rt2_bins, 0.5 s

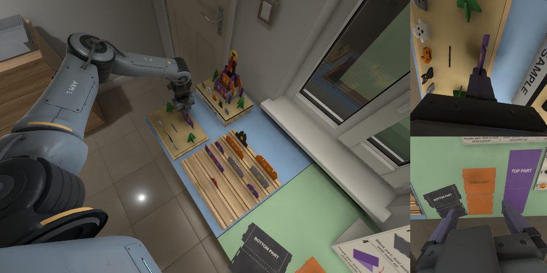R 370 -385 254, 0 0 -100, 0 -100 0, 94. L 479 498 85, 0 1 -100, 99 -15 0, 3. Base. Head 47 63. Camera 203 47 836, 31 34 -89, 74 -68 0

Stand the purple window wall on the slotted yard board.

0 128 128 128 128 128 128 0 128 129 119 128 128 128 255 128 128 128 128 128
